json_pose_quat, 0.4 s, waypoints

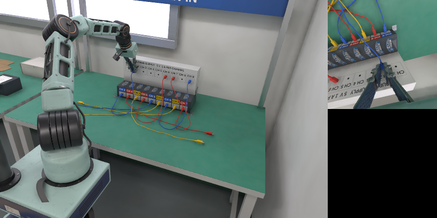R 766 135 170, 50 0 -87, 0 100 0, 11. Base. Camera -406 -434 674, 82 26 -50, 34 -94 6
{"arm": {"position": [0.766, 0.135, 0.170], "rotation": [0.257, 0.001, 0.966, 0.001], "gripper": 0.011}, "base": [0.000, 0.000, 0.000]}

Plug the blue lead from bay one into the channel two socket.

{"arm": {"position": [0.785, 0.134, 0.171], "rotation": [0.262, 0.001, 0.965, 0.001], "gripper": 0.000}}
